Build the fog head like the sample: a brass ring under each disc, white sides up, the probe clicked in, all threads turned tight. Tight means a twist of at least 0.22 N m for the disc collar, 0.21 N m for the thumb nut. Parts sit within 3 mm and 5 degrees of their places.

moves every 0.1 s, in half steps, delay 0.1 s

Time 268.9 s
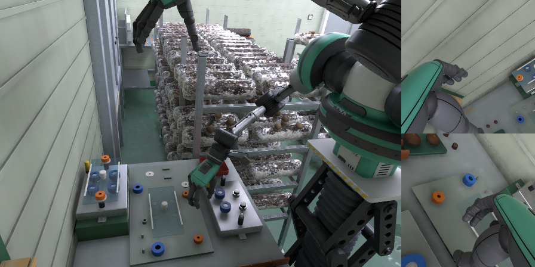C529 R506660416501600500430501429047t515516624i524577625m506578625r490540566l479539560e573604504 L485529396501600500597499522096t515512623i521394624m504394625r487393622l472396602e567511345

R428512416500484502500
R428514416500484502500
R426518418500484502500
R428520418500486502500
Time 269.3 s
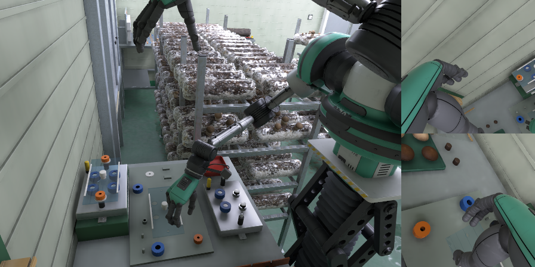C529 R490663399501600500439501421047t515516624i524577625m506578625r490540566l479539560e560605484 L485529396501600500597499522096t515512623i521394624m504394625r487393622l472396602e567511345

R435520427500488502500
R445520439498488504500
R459520455498492502500
R471520470500494502500
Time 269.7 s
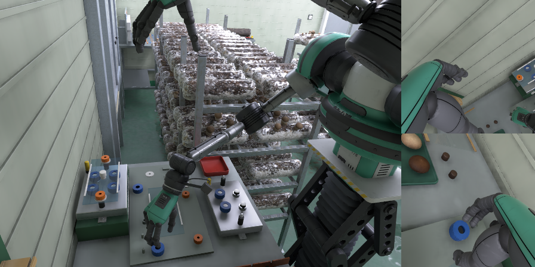C529 R481667388501600500445500417047t515516624i524578625m506578625r490540566l479539560e551601465 L485529396501600500597499522096t515512623i521394624m504394625r487393622l472396602e567511345

R484514484
R495506495
hold
hold
